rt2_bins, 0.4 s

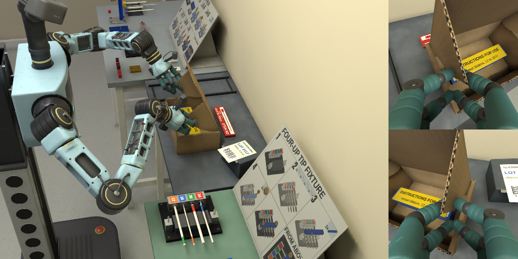R 516 -96 131, 69 34 -64, 36 -93 -11, 0, tips 19 -7 131, 19 7 130, -19 5 130, -19 -5 130. L 513 134 133, 52 -38 -76, -46 -88 13, 0, tips 19 9 131, 19 -5 130, -19 -5 131, -19 5 131. Base. Camera 227 -1380 1157, 18 76 -62, 98 -22 2

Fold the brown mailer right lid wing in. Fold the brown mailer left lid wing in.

0 124 126 119 129 124 128 255 128 128 128 128 128 128 128 128 128 128 128 128 126 130 122 128 127 127 255 128 127 127 128 128 128 128 128 128 128 128 128 128 128 128
